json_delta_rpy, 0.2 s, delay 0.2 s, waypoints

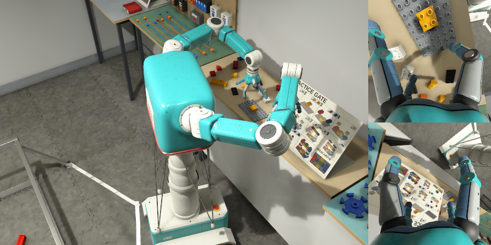R 384 -292 315, -1 0 -100, -15 99 0, 126, tips 0 -73 123, 72 0 123, 0 72 123, -72 0 123. L 443 188 68, 0 -1 -100, -84 -54 1, 91, tips 0 54 123, 96 0 108, 0 -50 123, -97 0 108. Base. Camera -237 -1363 1375, 14 73 -67, 97 -24 -5

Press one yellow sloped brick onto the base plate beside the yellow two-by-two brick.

{"right": {"position": {"x": -0.8, "y": -0.8, "z": 0.0}, "rotation": {"roll": 0.0, "pitch": -0.2, "yaw": 0.2}, "thumb": {"thumb_x": 0.0, "thumb_y": 0.1, "thumb_z": 0.0}, "index": {"index_x": -0.1, "index_y": 0.0, "index_z": 0.0}, "ring": {"ring_x": 0.1, "ring_y": 0.0, "ring_z": 0.0}}, "left": {"position": {"x": 16.6, "y": 90.0, "z": -8.5}, "rotation": {"roll": 0.0, "pitch": 0.1, "yaw": 23.5}, "grip": 0.50, "thumb": {"thumb_x": 0.0, "thumb_y": -11.4, "thumb_z": 0.0}, "index": {"index_x": 1.1, "index_y": 0.0, "index_z": -0.8}, "middle": {"middle_x": 0.0, "middle_y": 18.2, "middle_z": 0.0}, "ring": {"ring_x": 0.1, "ring_y": 0.0, "ring_z": 0.1}}, "base": {"forward": 0.0, "left": -0.1, "turn_left": 0.1}}
